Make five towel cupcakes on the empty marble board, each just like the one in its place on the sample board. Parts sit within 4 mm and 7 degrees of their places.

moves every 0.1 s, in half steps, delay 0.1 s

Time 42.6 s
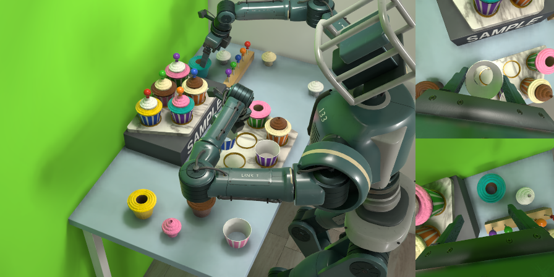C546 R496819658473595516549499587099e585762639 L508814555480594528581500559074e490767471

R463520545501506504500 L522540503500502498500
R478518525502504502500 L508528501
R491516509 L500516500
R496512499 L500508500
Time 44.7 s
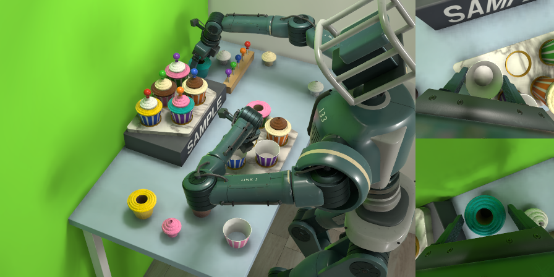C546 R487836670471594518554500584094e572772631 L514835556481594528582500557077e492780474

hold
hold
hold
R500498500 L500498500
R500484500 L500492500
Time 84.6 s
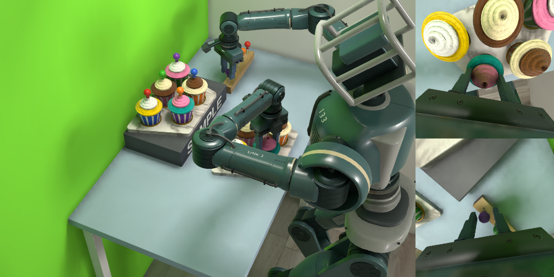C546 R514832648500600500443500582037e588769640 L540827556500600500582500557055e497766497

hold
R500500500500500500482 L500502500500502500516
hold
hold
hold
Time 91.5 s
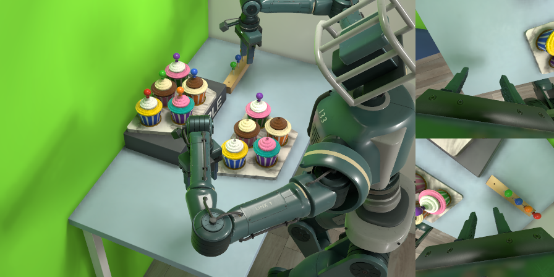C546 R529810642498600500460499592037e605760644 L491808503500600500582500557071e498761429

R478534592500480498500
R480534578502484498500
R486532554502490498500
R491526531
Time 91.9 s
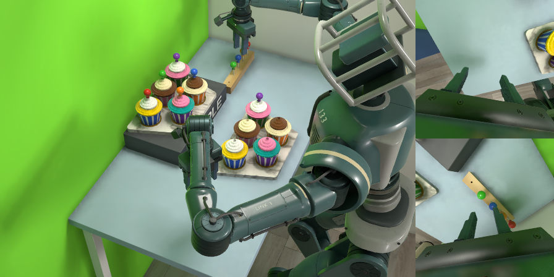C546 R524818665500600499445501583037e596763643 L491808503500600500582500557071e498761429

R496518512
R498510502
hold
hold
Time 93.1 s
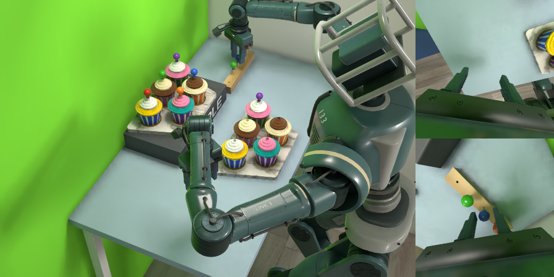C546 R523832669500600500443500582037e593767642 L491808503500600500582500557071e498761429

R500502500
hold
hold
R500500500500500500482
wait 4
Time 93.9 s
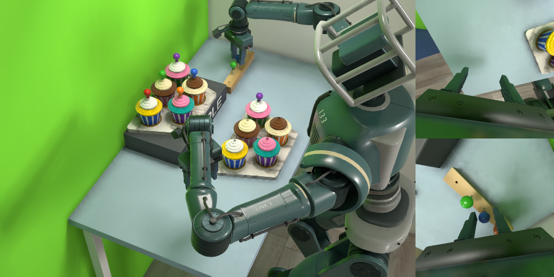C546 R523832669500600500443500582037e593768642 L491808503500600500582500557071e498761429

hold
hold
hold
R500498500500500500497
R500482500
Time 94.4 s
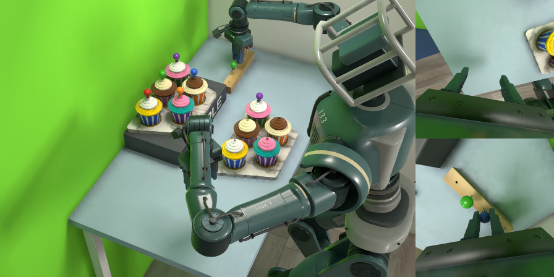C546 R523832669500600500443500582021e593768642 L491808503500600500582500557071e498761429

R500464500
R502448498
R507440493
R522440473500502500500
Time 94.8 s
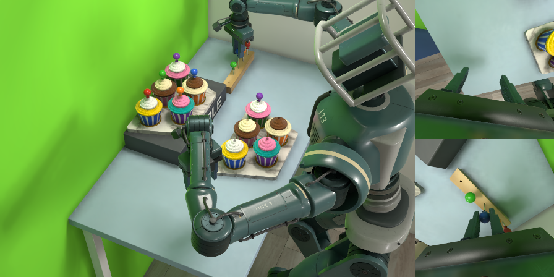C546 R524824669500600500443500582021e593766642 L491808503500600500582500557071e498761429

R538446449500506500500
R549454431500510500500e567480512
R555460417500514500500e573482509
R556466410500516500500
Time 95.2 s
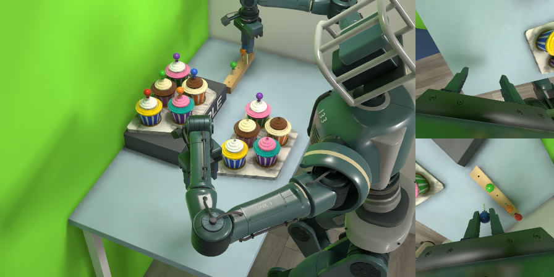C546 R532812656499600500448499585021e604761644 L491808503500600500582500557071e498761429

R553472407500518498500
R547474404498520498500
R542476401498520500500
R538478399498520500500
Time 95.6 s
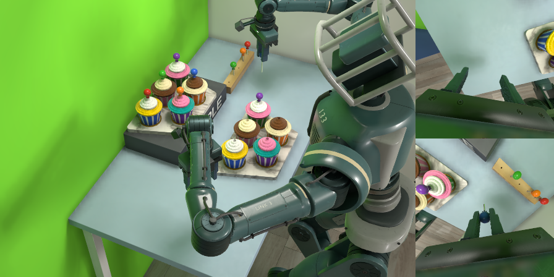C546 R543806636500600501460499592021e616760645 L491808503500600500582500557071e498761429

R534480396498522500500
R529482393498522500500
R523484392498520500500e474480498
R517486391498520500500e458480498
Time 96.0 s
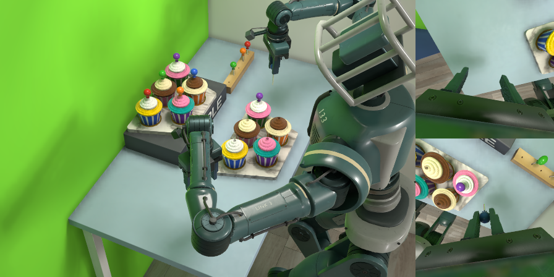C546 R550801613499600501475499597021e618759645 L491808503500600500582500557071e498761429

R515488389498518500500e444480495
R511492392498516498500
R504494397498514500500
R500502419498508500500
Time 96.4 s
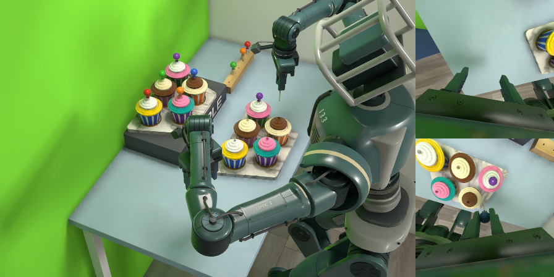C546 R553799592500600501487499599021e606754644 L491808503500600500582500557071e498761429

R501508443498504500500
R499512469498502500500
R500512490
R500508500
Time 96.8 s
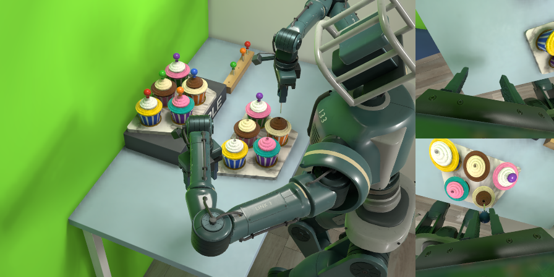C546 R553800579500600500492500600021e595752642 L491808503500600500582500557071e498761429

hold
hold
hold
R498512500501500504500
R498524500505500507500
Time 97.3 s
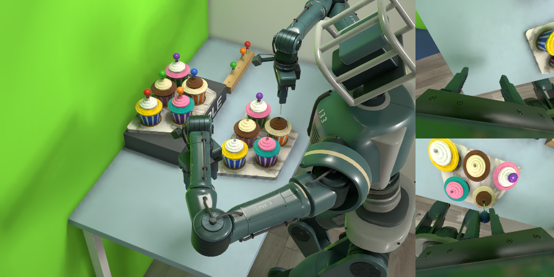C546 R553801579500600500492500600021e595752642 L491808503500600500582500557071e498761429

R498532498
R498538498
R500542500
R500542502
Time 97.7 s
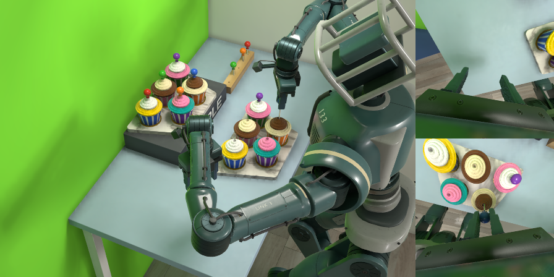C546 R553808579497600502491498600021e594755642 L491808503500600500582500557071e498761429

R500540502e502516502
R500538500e498514500
R500530500e496510497
R500520500
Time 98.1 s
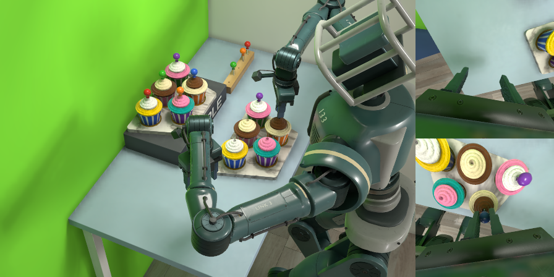C546 R553816579497600502491498600021e594759642 L491808503500600500582500557071e498760429

hold
hold
R500504500500502500516
hold
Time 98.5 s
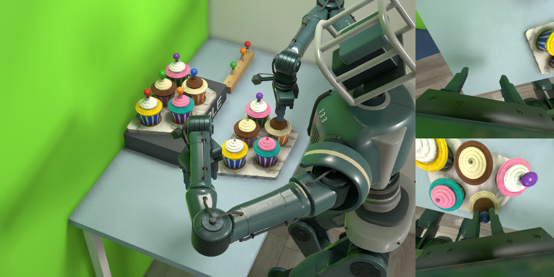C546 R553819579497600502492498600021e594760642 L491808503500600500582500557071e498760429

hold
hold
hold
hold
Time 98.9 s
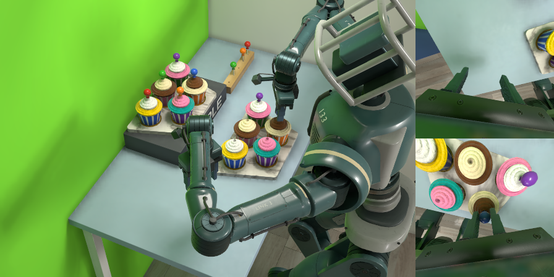C546 R553819579497600502492497600024e594760642 L491808503500600500582500557071e498761429

R500498500
hold
R500496500
R500482500
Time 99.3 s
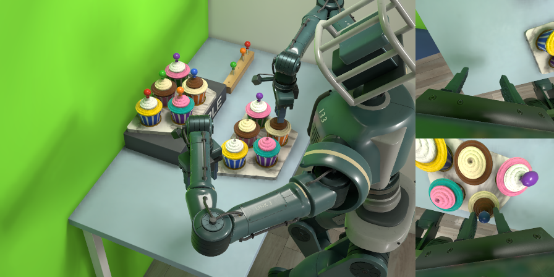C546 R553819579497600502492498600037e594760642 L491808503500600500582500557071e498760429

R500464500
R499450504
R496446514
R484456538
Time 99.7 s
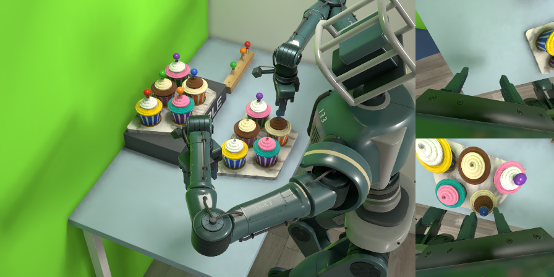C546 R553811580497600502492497600037e594757642 L491808503500600500582500557071e498760429

R472472566
R464488588498500498500
R461500597
R458506601
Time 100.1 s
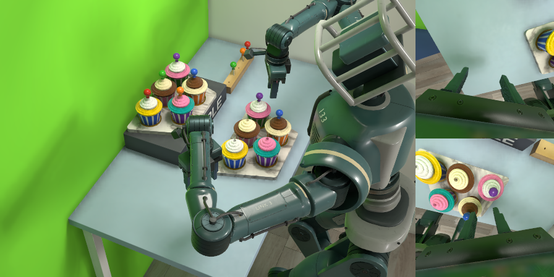C546 R547806593497600502492498600037e603756644 L491808503500600500582500557071e498760429

R456510600500500498500
R456514600e508502501
R456518600500500498500
R456520600500500500500
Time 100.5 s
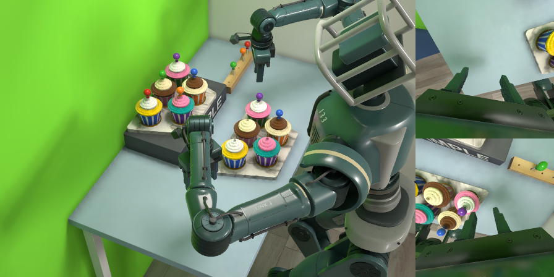C546 R536808618499600501492499600037e607758645 L491808503500600500582500557071e498761429

R456522599500500500500
R456524599500500500500
R455526596500500500500
R455530594500500500500
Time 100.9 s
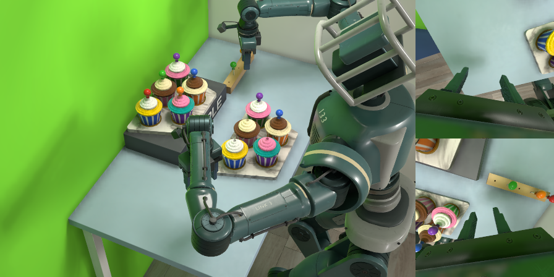C546 R527813640500600500492500600037e603760644 L491808503500600500582500557071e498761429

R458532587
R467530568
R477526543
R486520522502500500500
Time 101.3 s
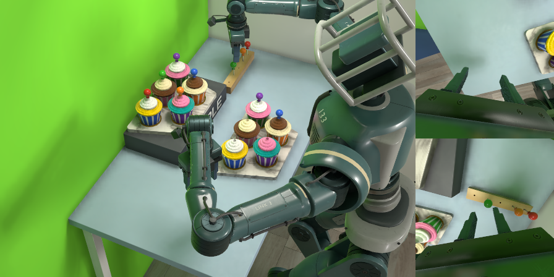C546 R520819657500600500492500600037e594763642 L491808503500600500582500557071e498761429

R495516505e492498499
hold
hold
hold
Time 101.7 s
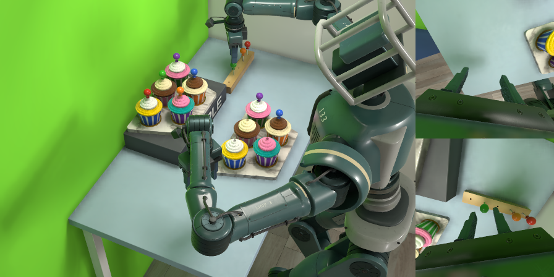C546 R519822659500600500492500600037e592763642 L491808503500600500582500557071e498760429

hold
R500512500
R500526500
R498538500
R498540500
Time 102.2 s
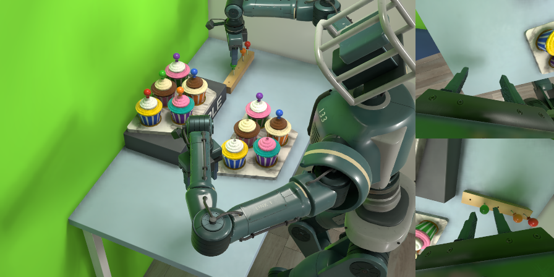C546 R519824659500600500492500600037e592764641 L491808503500600500582500557071e498760429

R500536498
R500524498
hold
R498502500
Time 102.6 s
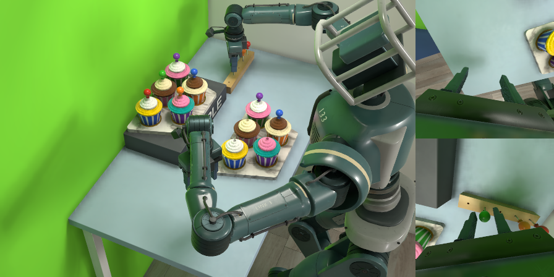C546 R519832658500600500492500600037e591767641 L491808503500600500582500557071e498760429

hold
R500500500
R500500500500500500482
hold
hold
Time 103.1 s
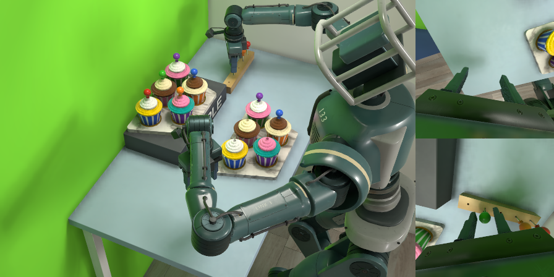C546 R519832658500600500492500600037e591767641 L491808503500600500582500557071e498760429

hold
hold
hold
R500496500500500500497
R500482500
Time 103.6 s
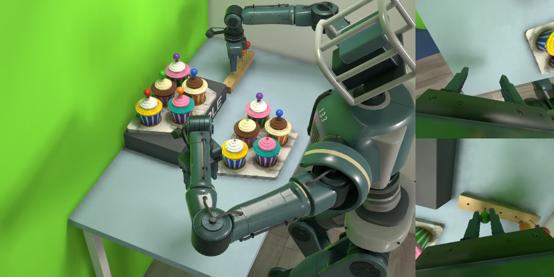C546 R519832658500600500492500600021e591767641 L491808503500600500582500557071e498760429

R502464500
R502448498
R501440492
R503438466
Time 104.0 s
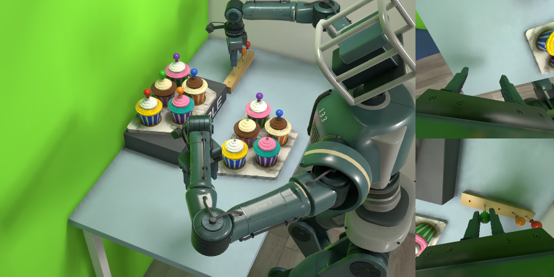C546 R519825658500600500492500600021e592765642 L491808503500600500582500557071e498760429

R507442438e516472504
R511448419e516476504
R512458409e514480502
R511464401
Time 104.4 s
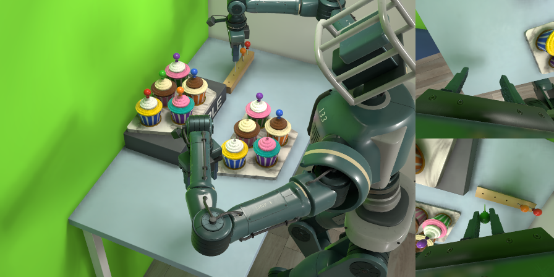C546 R520813646500600500492499600021e595760642 L491808503500600500582500557071e498760429

R512468399
R510472394
R512476395
R512476397500498500500
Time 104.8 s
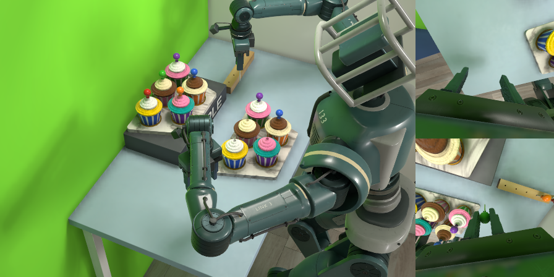C546 R522805624500600500492500600021e595757642 L491808503500600500582500557071e498761429

R510478394
R510482394e460480484
R512486397e458478481
R512488397
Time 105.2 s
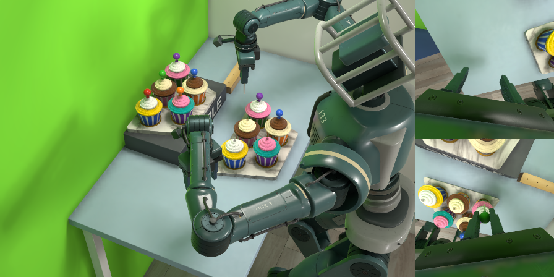C546 R525801601500600501492499600021e589754640 L491808503500600500582500557071e498761429

R511492403
R507500426
R506508450
R502512476
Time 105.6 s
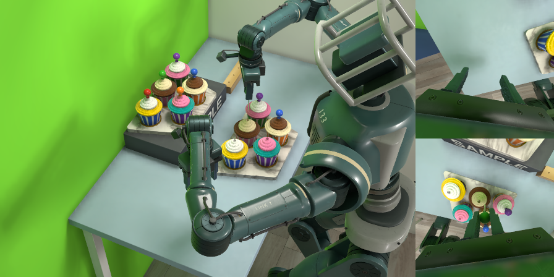C546 R527799581500600501492499600021e579751635 L491808503500600500582500557071e498761429

R501512494
hold
R500502500
hold
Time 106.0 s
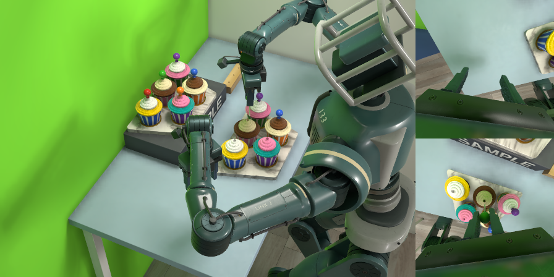C546 R528801577500600500492500600021e577752634 L491808503500600500582500557071e498761429

hold
R496510499499500504500
R494522499497500506500
R496532501499500504500
R500540502500500502500
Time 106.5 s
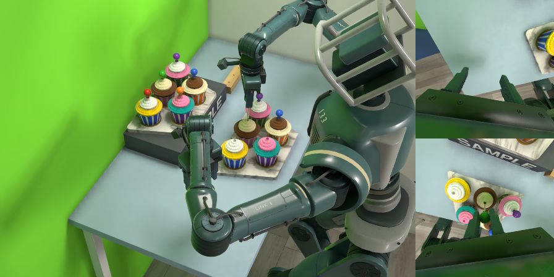C546 R527803577498600499492501600021e577753634 L491808503500600500582500557071e498761429

R500542500
R500542500e498514500
R500540500
R500538500
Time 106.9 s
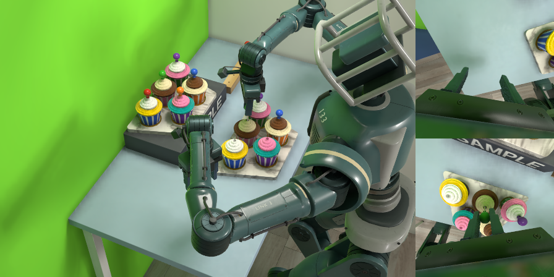C546 R527813577497600499492501600021e577757635 L491808503500600500582500557071e498760429

R500530502
R500518500
R500508500
hold
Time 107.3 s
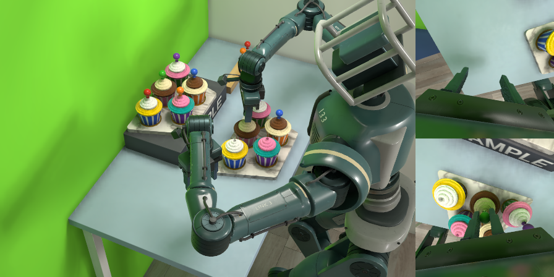C546 R527819577497600499492501600021e577760635 L491808503500600500582500557071e498760429

hold
R500500500500500500516
hold
hold
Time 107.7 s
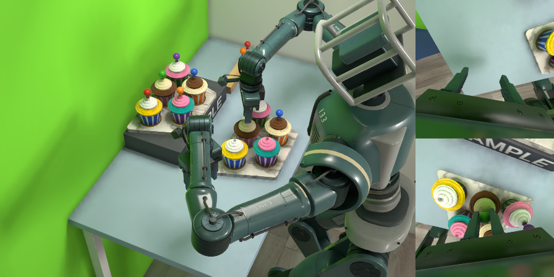C546 R527819577497600499491501600022e577760635 L491808503500600500582500557071e498760429

hold
R500490500
R500476500
R500460500
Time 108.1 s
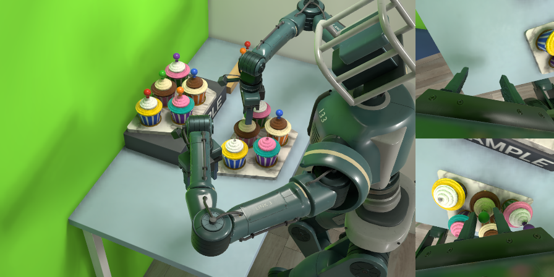C546 R527819577497600499491501600037e577760635 L491808503500600500582500557071e498760429

R500450502
R501452520
R501462547500498500500
R501476573500494500500
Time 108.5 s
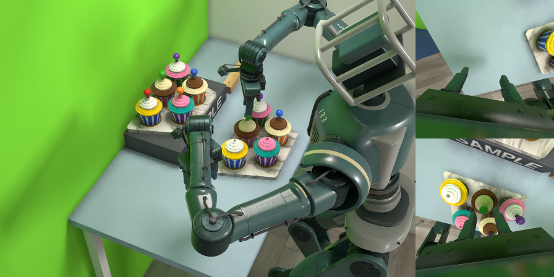C546 R527810578497600499491501600037e579756636 L491808503500600500582500557071e498760429

R500488591500492498500e557498525
R501498601500490498500e559502523
R502502606502488498500e557506521
R502506606502488498500
